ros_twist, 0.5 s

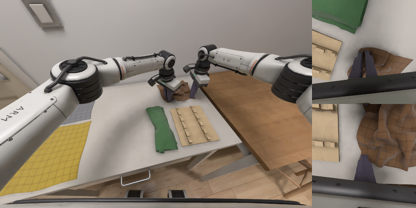R 620 -222 814, 0 0 -100, 99 12 0, 0. L 589 -74 816, 13 -14 -98, 73 69 0, 8. Base. Head 0 48. Camera 147 0 1261, 67 0 -74, 0 -100 0

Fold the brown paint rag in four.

right_twist: {linear: {x: -0.001, y: 0.000, z: 0.020}, angular: {x: 0.00, y: 0.00, z: 0.00}}
right_gripper: {position: 0.000}
left_twist: {linear: {x: 0.000, y: -0.001, z: 0.000}, angular: {x: 0.00, y: 0.01, z: 0.00}}
left_gripper: {position: 0.005}
cmd_vel: {linear: {x: 0.000, y: 0.000}, angular: {z: 0.000}}
head: {pan: 0.00, tilt: 0.00}
